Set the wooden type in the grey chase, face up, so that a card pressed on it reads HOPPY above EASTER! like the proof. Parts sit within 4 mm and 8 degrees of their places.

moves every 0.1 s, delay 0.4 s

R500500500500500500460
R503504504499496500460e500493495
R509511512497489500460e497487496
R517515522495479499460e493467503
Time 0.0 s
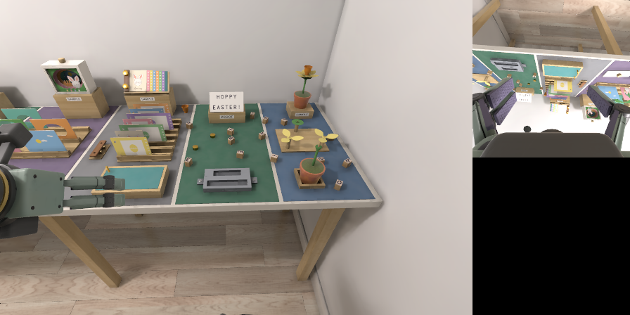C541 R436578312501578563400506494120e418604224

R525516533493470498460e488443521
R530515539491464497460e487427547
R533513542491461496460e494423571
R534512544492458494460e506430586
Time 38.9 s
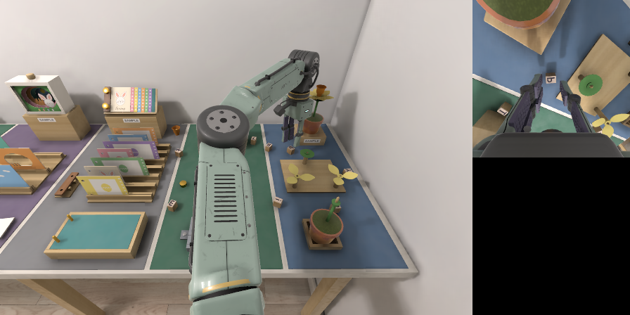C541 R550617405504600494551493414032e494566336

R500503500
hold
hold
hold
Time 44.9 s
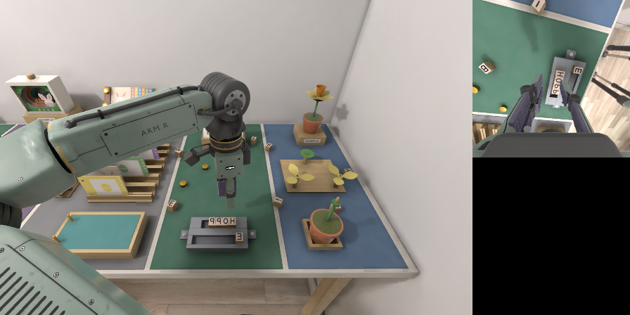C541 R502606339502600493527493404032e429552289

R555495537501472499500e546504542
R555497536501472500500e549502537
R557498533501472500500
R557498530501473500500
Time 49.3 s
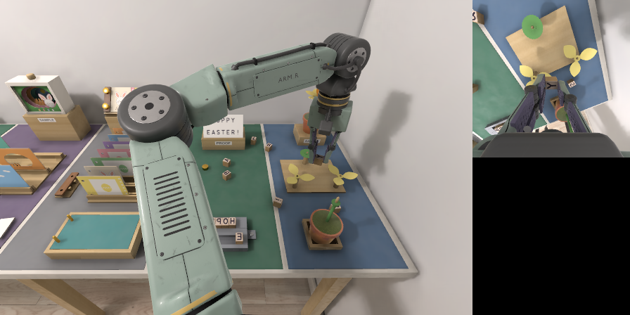C541 R550598358507600497586493449022e461554322

R438510474499527501500e457503453
R437510473499527501500e459500446
R440511475499526500500e464499443
R442513476499525500500e470501443
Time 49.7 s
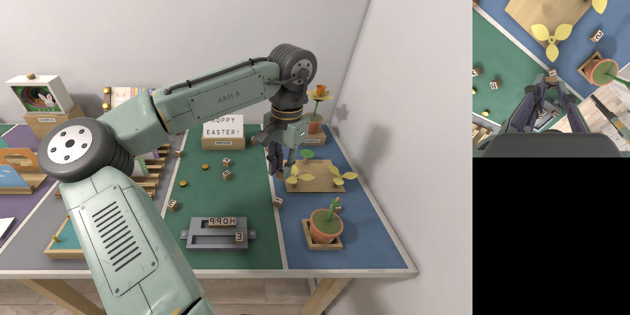C541 R523601348505600495559493420022e439561308

R445515477500524501500e476499443
R459517483500518501500e484502457
R474517489499511501500e490508475
R487514495499506500500
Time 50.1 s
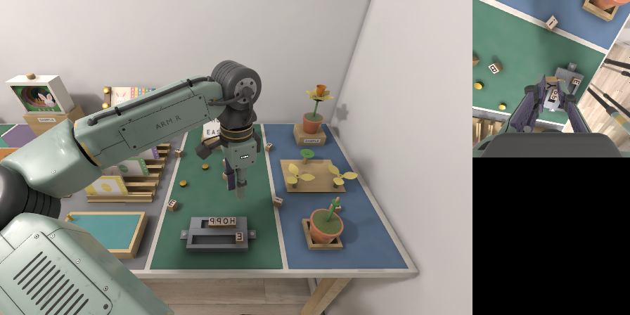C541 R496605337502600494523493403022e423561283

R496509499500502500500
R500506500
R500505500
R500504500
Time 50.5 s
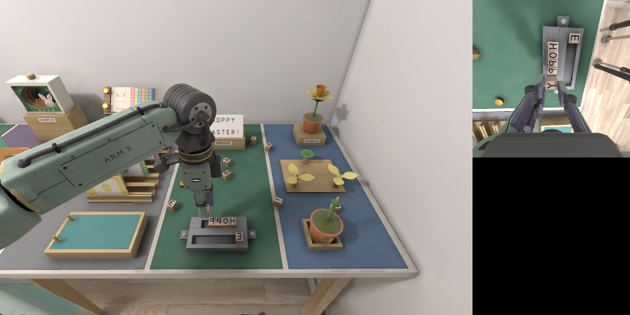C541 R480612330500600493500493400022e418564270

R500503500
hold
hold
hold
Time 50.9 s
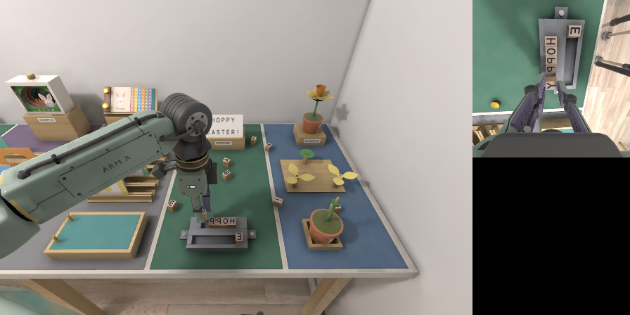C541 R480615330500600493499493400022e417565270

R501504499
R501508499
R502509499
R503508500
R502507500
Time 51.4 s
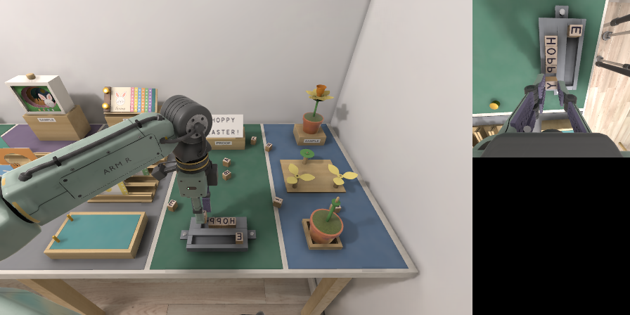C541 R480616330500600493499493400022e417566270

R501507500
R500507500
R500507500
hold
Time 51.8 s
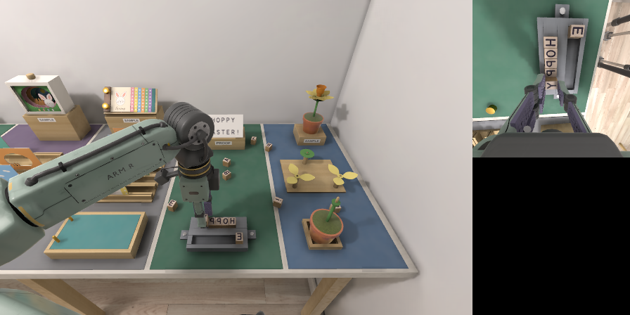C541 R481619330500600493499493400022e417568271

hold
hold
R500500500500500500510
R500500500500500500506
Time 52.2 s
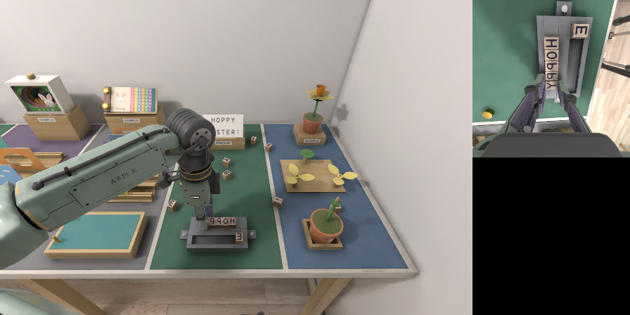C541 R481622330500600493499493400022e417569271

hold
hold
R500492500e501493499
R500479501e503486500
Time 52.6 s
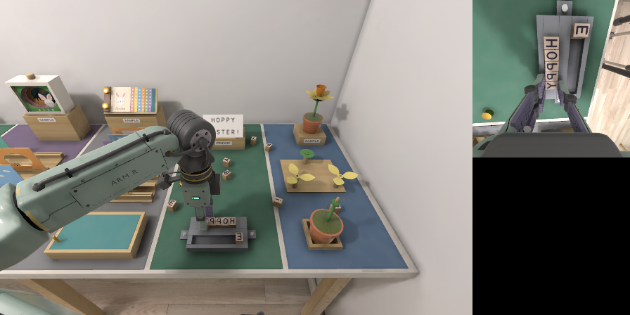C541 R481622330500600493499493400025e417569271

R501471507500496500512e505483505
R504472518500491500500e507483513
R507480532501484500500e512482523
R510488547502476501500e517482533
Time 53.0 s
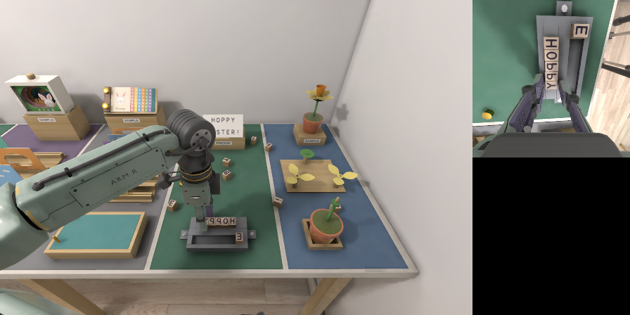C541 R481620330500600493499493400028e417566270

R511495556502471501500e521484539
R512500560502469501500e524489542
R513504562503468501500e526493542
R513506561503468502500e529496542
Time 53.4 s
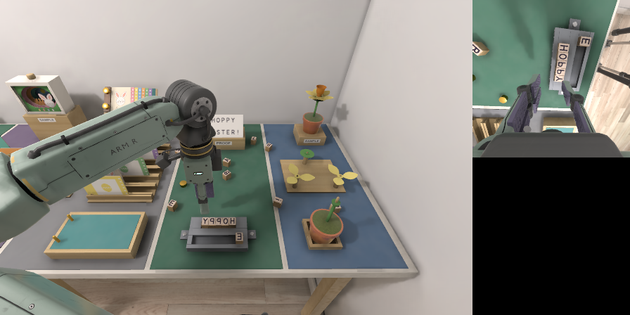C541 R483609340501600494518494402040e422559280

R512508560503468502500e530499540
R510510552502472501500e528503535
R508512542502478501500e523504527
R505516527502486501500
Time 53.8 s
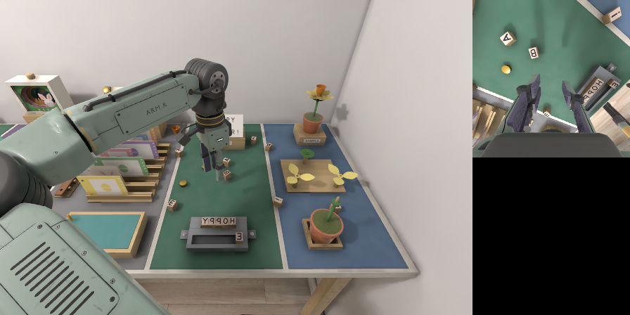C541 R489609366502600497560497420040e434555299

R502516513502493501500
R500511504
R500504501
hold
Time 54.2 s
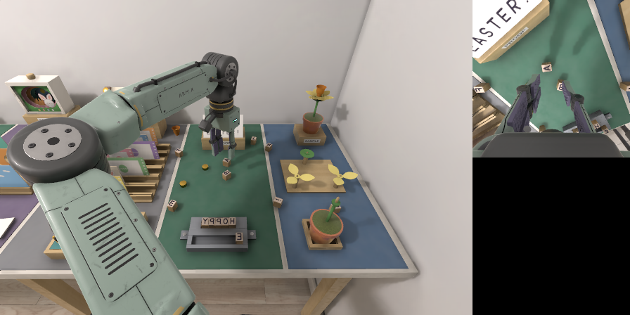C541 R493614386501600499585499448040e445557311

hold
hold
hold
R499509500500498500500
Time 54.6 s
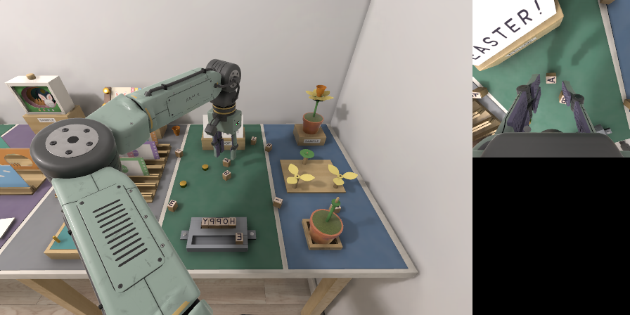C541 R494617389500600500587500451040e445558312

R499518499
R500518499500499500500
R500513500500499500478
R500507500
R500503500
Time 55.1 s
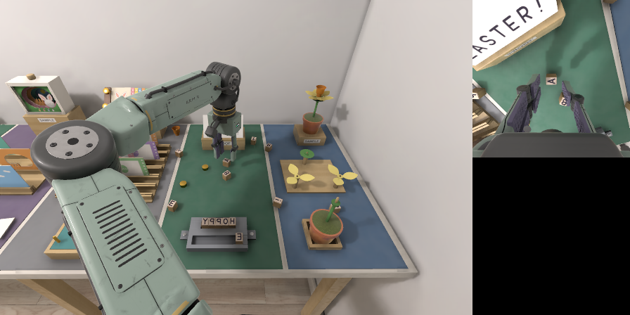C541 R493621388500600500588500452040e444560312

hold
hold
hold
R500486500e503490499
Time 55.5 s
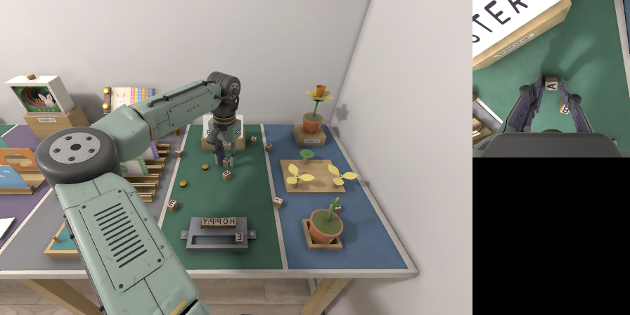C541 R493625388500600500588500453026e444562313

R500470499500501500495e504483497
R501461493500503500500e502479493
R501463485500507500500
R501472472500513500500
R502484461499517500500
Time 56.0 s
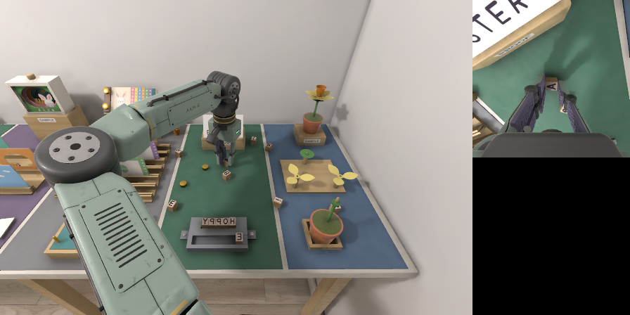C541 R493621388500600500588500453022e444558312

R503494451499522500500e478495472
R504500442499526500500e475498467
R504503439499527500500e475503466
R503504438498528500500e477508468
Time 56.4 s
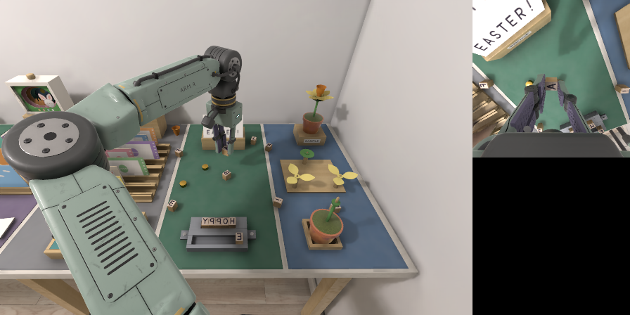C541 R494607379500600501581501441021e440552304

R503506438498528499500e478510467
R504507439499528499500e480512468
R504507441499527500500e483514472
R503508448498524500500e486515477
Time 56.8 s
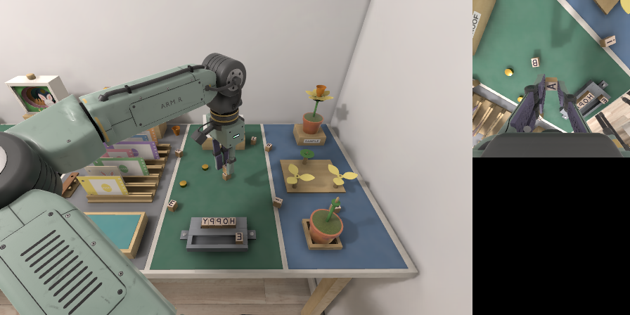C541 R495606354499600501553502415021e429553289

R503511460498518500500e489514483
R502512473499512500500e493513490
R501511487499506499500e496509494
R501509495e498506498
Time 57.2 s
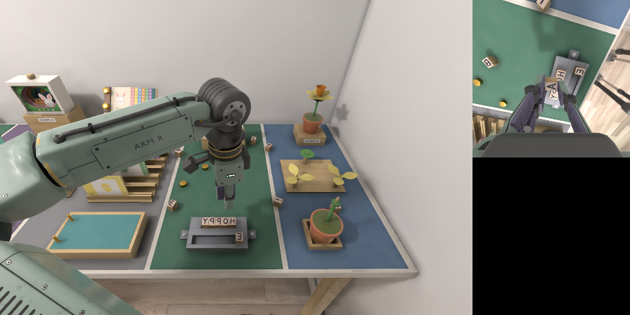C541 R496609329500600501515502401021e421558277

R501506499
R500505500
R500504500
R500502500
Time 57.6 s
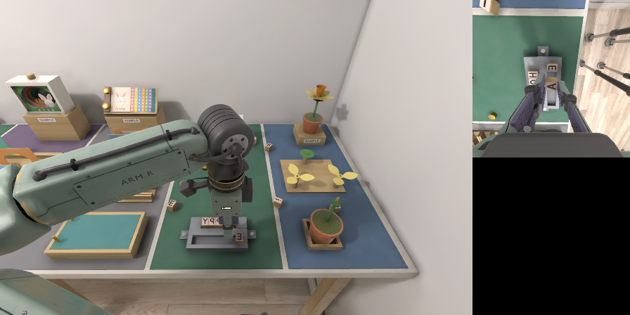C541 R497614319500600500499500400021e419562273

hold
hold
R500506500500501500500
R500512500
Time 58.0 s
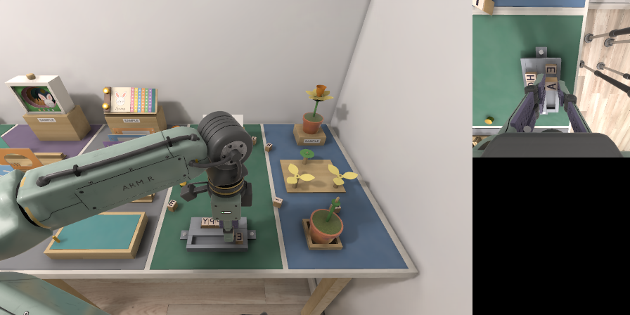C541 R497616319500600500500500400021e419563274

R500512500500501500500
R500511500
R502509500
R503507500
R503505500
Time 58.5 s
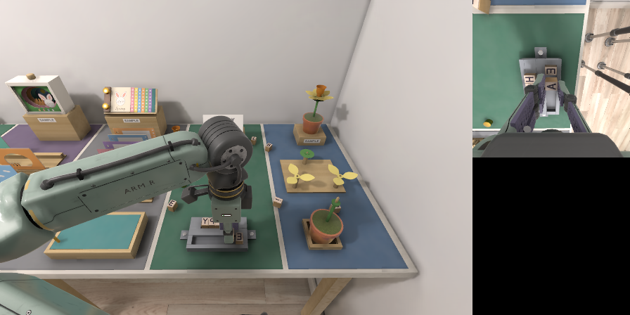C541 R497619319500600500499500400021e418565274

R502503500
hold
R500501500
hold
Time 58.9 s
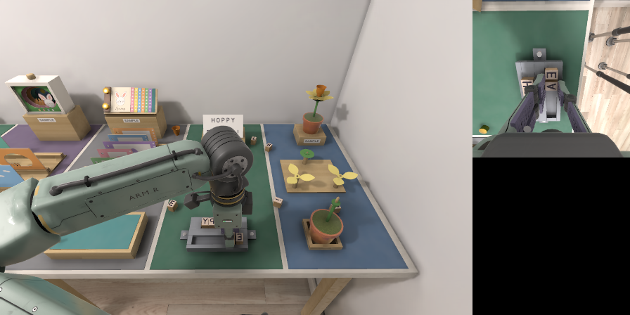C541 R498623319500600500498500400022e418567275

hold
R500501500500500500510
R500501500500500500506
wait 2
R500492500
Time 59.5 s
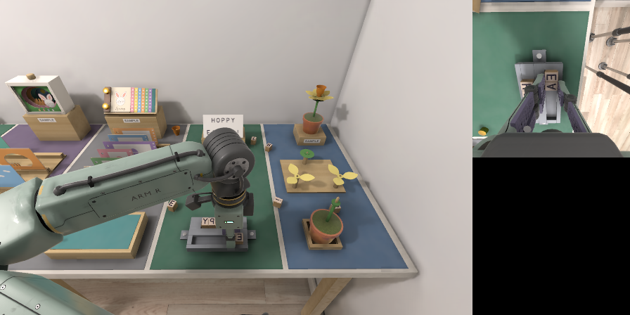C541 R498623319500600500498500400022e419567276

R501479500e503487499
R506470502500504500512e507483506
R516467506500510500500e511482518
R529470511500517500500
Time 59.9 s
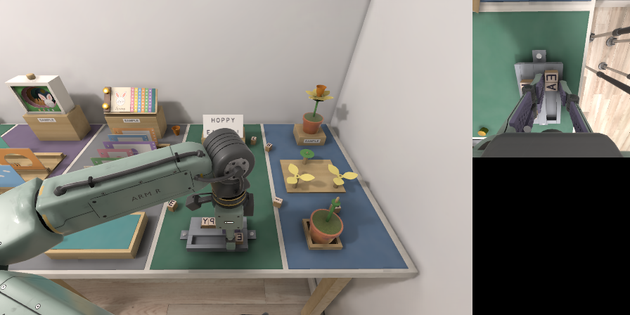C541 R498622319500600500498500400028e419567275

R543475515500525500500
R551481517500530500500e536489557
R556485519500533500500e543491558
R557490519500534500500e547495555
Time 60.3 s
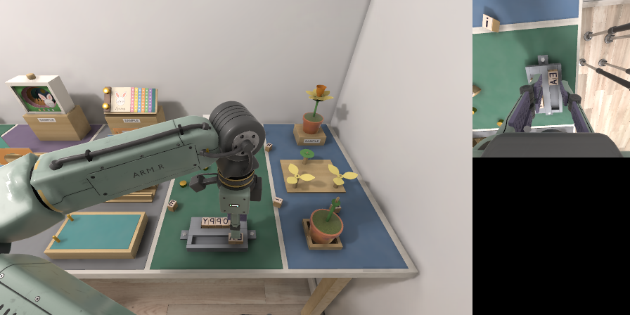C541 R505608321500600500484500401039e424559283

R556493519500533500500e549499549
R556495520500533499500e551501543
R557497520501534499500e553503538
R555501519501533499500e553508534
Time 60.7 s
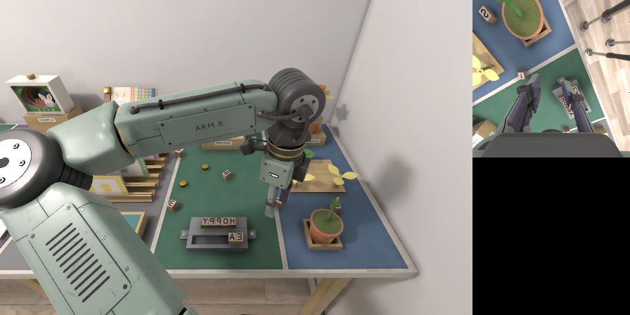C541 R529602329500600500440500420040e442555308

R551507518501530499500e549510527
R544515516501526499500e541513521
R532526512501520499500e529516515
R519532508501512499500e516518510
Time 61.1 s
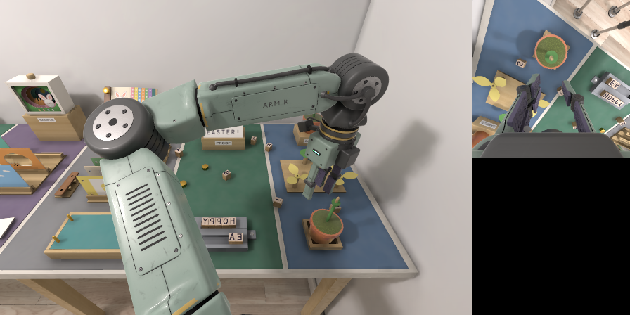C541 R553600337499600499409499459040e465556325

R509535504e505518506
R502528502500502499500
R499515501
R499506500
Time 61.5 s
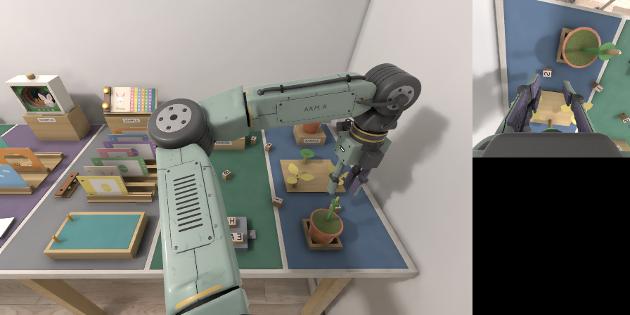C541 R568609342500600500401500489040e479563332

hold
R500500500
hold
hold
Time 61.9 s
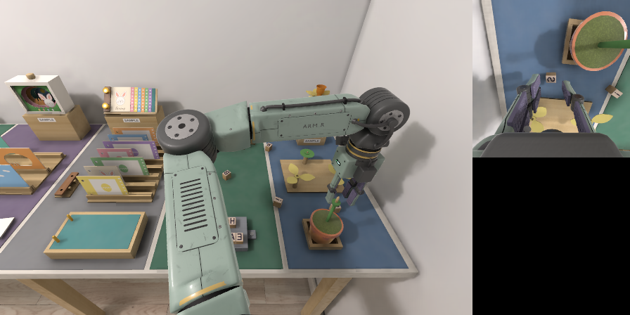C541 R569617342500600500400500491040e479567333

R500508500500498500500
R501516500500496500500
R500517500
R500513500500499500478
R500508500
hold
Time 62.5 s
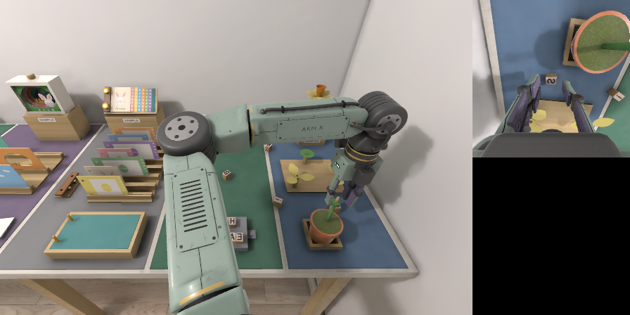C541 R569621343500600500401500488040e479569334

hold
hold
hold
hold
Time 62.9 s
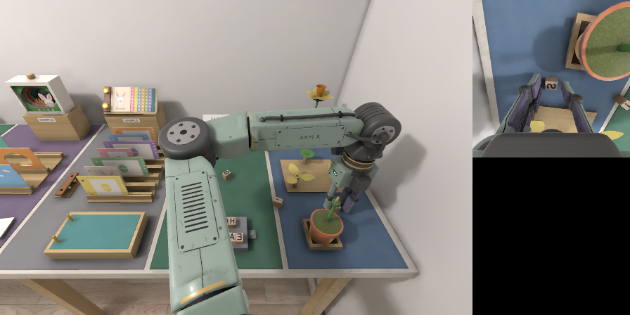C541 R569624342500600500401500487029e479571334

R500500500500500501495
hold
hold
R500486500e499489498
R499470500500499499500e498481496
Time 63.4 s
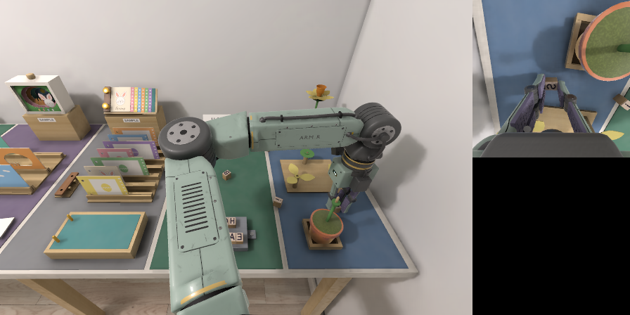C541 R569624342500600500401500487022e479571334

R493457498500496500500
R484454495500492500500
R472457492500485500500
R461466488500479500500e466479480
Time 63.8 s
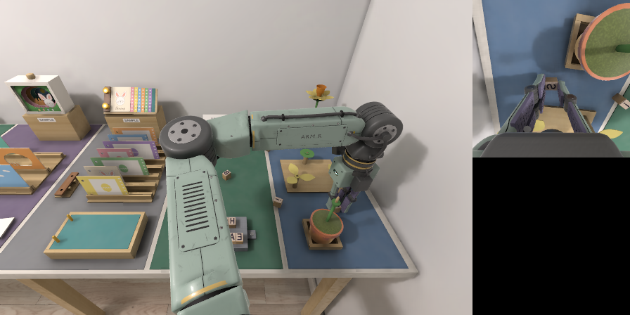C541 R569620342500600500401500487022e479566333

R451478485499474501500e456482474
R446488483499471501500e451490470
R443496482499469500500e448494464
R442502481499468500500e447497458
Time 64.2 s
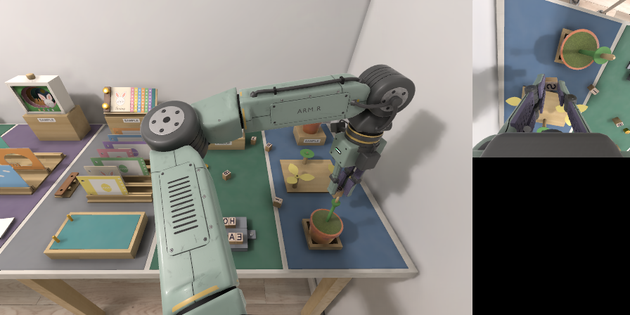C541 R560602340501600501405501470022e469557327

R443507481499469501500e450500454
R442510482499469501500e453503449
R443512482499469501500
R444515482499469500500
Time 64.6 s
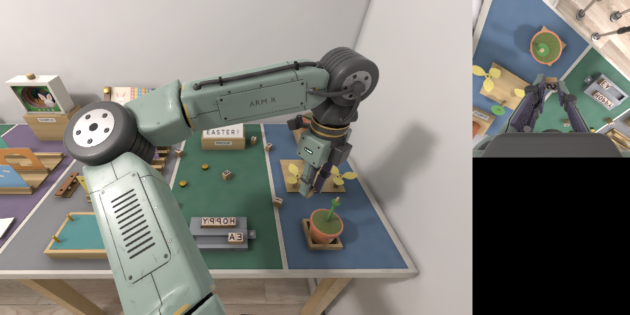C541 R536597333501600501426501432022e446555312

R448518484499471500500e466513443
R454521486499475501500e474511447
R466523489499482501500
R480522493500489500500
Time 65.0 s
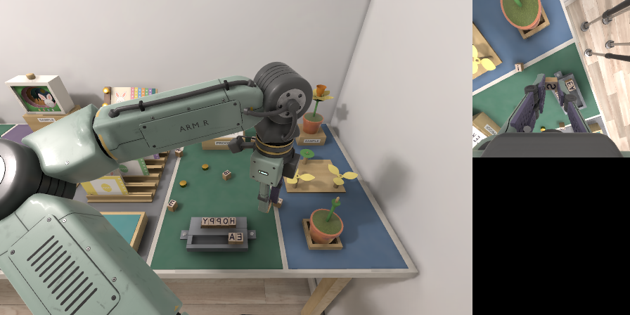C541 R511602325500600501465501406022e426558288

R491516497500495501500
R497510499
R500507500500500500500
R500505501
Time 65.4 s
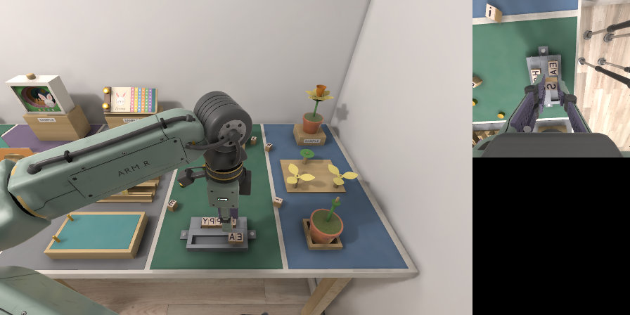C541 R494611320501600500496500400022e418564271

R500503500
R500502500
hold
hold
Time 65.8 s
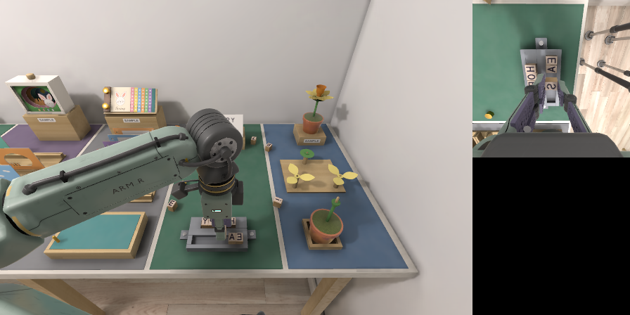C541 R493615319500600500499500400022e417566270

hold
R501505499
R501510499
R501511500
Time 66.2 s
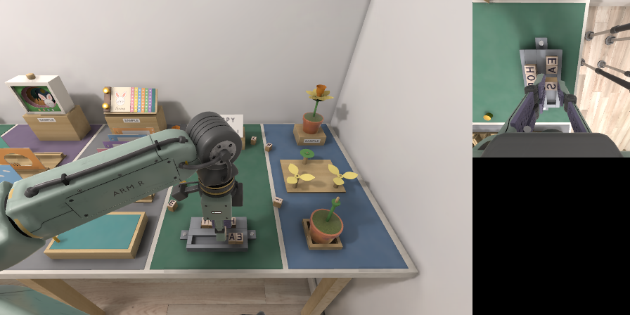C541 R493616319500600500499500400022e417566270

R501511500
R501509500e500501500
R502507500
R502505500
R502503500
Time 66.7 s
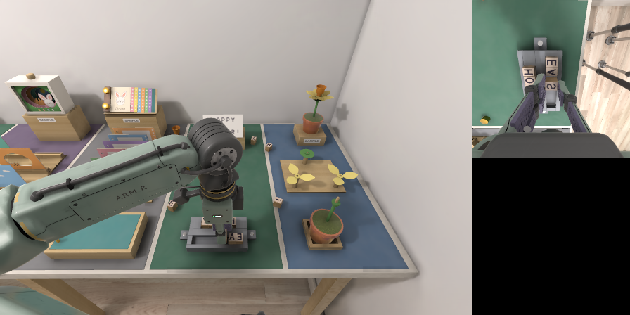C541 R493620319500600500499500400022e417569271

hold
R501501500
hold
hold
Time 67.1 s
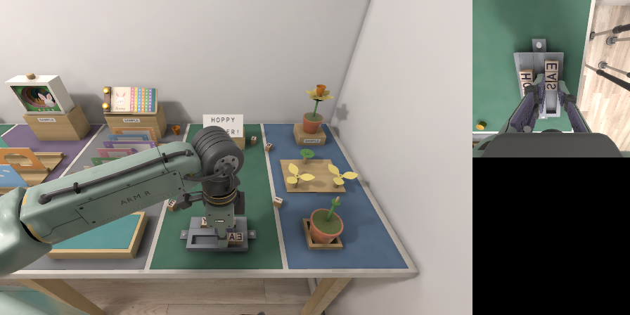C541 R494622319500600500499500400022e417568271

R500501500500500500510
R500501500500500500506
hold
hold
R500497500
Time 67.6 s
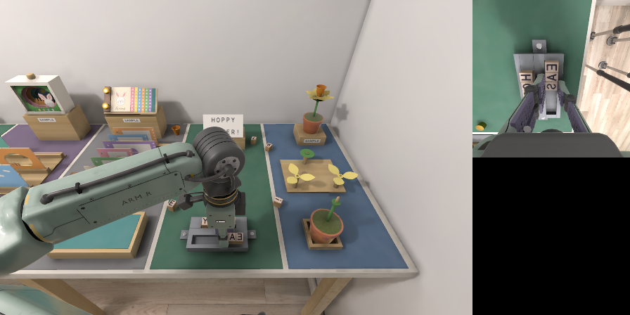C541 R494622319500600500499500400021e417568272

R500485500
R501471503500501500512
R503467513500502501500e508480512
R506470525500502501500e512479522
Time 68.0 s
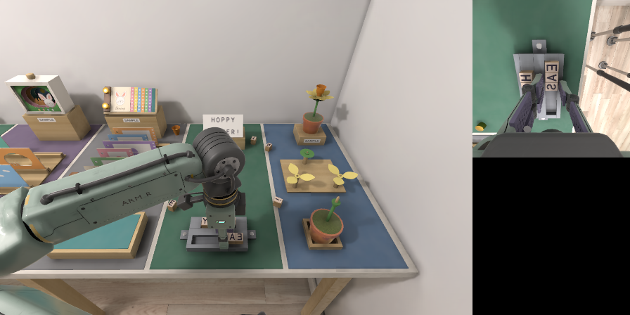C541 R494623319500600500499500400028e417568272

R510477541500503502500e518483536
R513485554500505502500e524487546
R515492561500506502500e528490549
R515496562501506503500e529494546
